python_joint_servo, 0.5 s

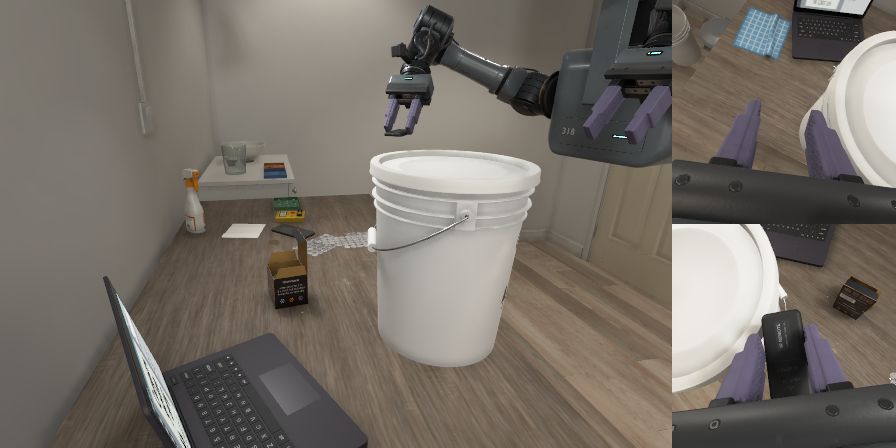R joints 122 41 -105 104 -55 6 -58, 595 -114 405, 50 38 -78, 60 -80 0, 39. L joints 144 59 -116 125 -75 -6 -23, 520 296 435, 68 4 -74, 6 -100 1, 44. Torso joints 454. Base. Camera 1086 634 489, -39 -86 -33, -91 41 0
right.servo_j([2.135, 0.724, -1.837, 1.812, -0.962, 0.112, -1.014])
right.gripper.move(0.039)
left.servo_j([2.506, 1.026, -2.031, 2.176, -1.303, -0.099, -0.408])
left.gripper.move(0.044)
torso.move(0.454)
base.move(0.000, 0.000, 0.000)

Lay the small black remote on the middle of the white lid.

right.servo_j([2.136, 0.410, -1.790, 1.667, -1.012, 0.060, -0.781])
right.gripper.move(0.001)
left.servo_j([2.506, 1.028, -2.032, 2.177, -1.302, -0.100, -0.409])
